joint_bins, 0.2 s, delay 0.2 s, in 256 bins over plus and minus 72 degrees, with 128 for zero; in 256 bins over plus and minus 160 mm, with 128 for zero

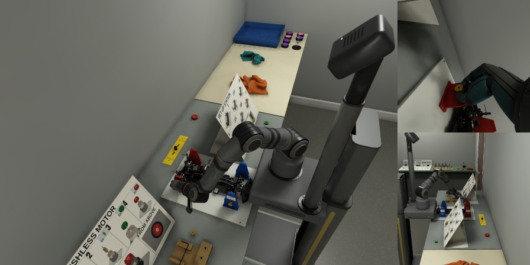R joints -49 50 -4 97 96 -54 -70, 500 219 49, 25 -49 -84, 96 -1 29, 7, tips 9 27 103, 13 56 105, 6 37 55. Torso joints 583. Base. Camera 74 822 1066, 32 -66 -68, -92 -39 -6

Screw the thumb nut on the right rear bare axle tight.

141 143 142 97 151 106 86 38 128 128 128 128 126 128 128 128 130 128 128 128 128
